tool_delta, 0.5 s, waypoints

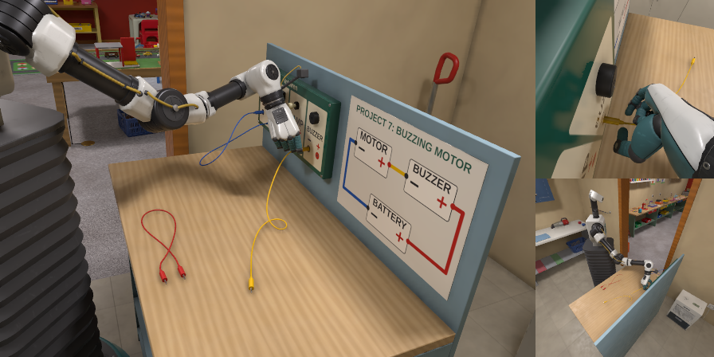R 108 482 1153, 35 87 35, 22 29 -93, 12, tips 17 28 107, 17 66 107, 7 44 71, -10 41 61, -22 40 55. Base. Camera 1464, 2 45 89, 100 -5 0

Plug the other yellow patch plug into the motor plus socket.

R442544454515440455499t500501500i500500500m499500503r500500504l501500503
